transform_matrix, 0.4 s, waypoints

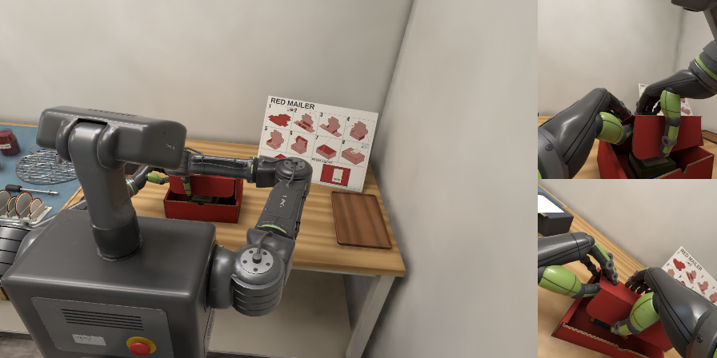R 530 25 939, 26 -1 -97, 97 -2 26, 73, tips 15 -1 124, 21 86 125, 4 87 125, -13 87 121, -27 89 109. L 536 74 952, 37 -86 -35, -76 -7 -64, 2, tips 16 -35 124, 20 -51 125, 5 -55 124, -12 -59 121, -27 -51 109. Base. Camera -355 -233 1587, 82 1 -57, 7 -100 7
right matrix: 0.021 0.965 0.260 0.530 1.000 -0.020 -0.006 0.025 0.000 0.260 -0.966 0.939; gripper: 0.073; thumb: 0.015 -0.001 0.124; index: 0.021 0.086 0.125; middle: 0.004 0.087 0.125; ring: -0.013 0.087 0.121; little: -0.027 0.089 0.109
left matrix: -0.529 -0.762 0.373 0.536 -0.505 -0.070 -0.860 0.074 0.682 -0.644 -0.348 0.952; gripper: 0.002; thumb: 0.016 -0.035 0.124; index: 0.020 -0.051 0.125; middle: 0.005 -0.055 0.124; ring: -0.012 -0.059 0.121; little: -0.027 -0.051 0.109
base: 0.000 0.000 0.000

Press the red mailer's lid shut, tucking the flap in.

right matrix: 0.001 0.967 0.256 0.523 1.000 -0.002 0.005 0.022 0.006 0.256 -0.967 0.928; gripper: 0.037; thumb: 0.016 0.033 0.122; index: 0.020 0.072 0.124; middle: 0.004 0.079 0.124; ring: -0.013 0.083 0.121; little: -0.027 0.085 0.109
left matrix: -0.576 -0.715 0.396 0.529 -0.503 -0.071 -0.861 0.073 0.644 -0.695 -0.319 0.937; gripper: 0.000; thumb: 0.028 -0.063 0.111; index: 0.020 -0.044 0.122; middle: 0.005 -0.043 0.118; ring: -0.011 -0.054 0.119
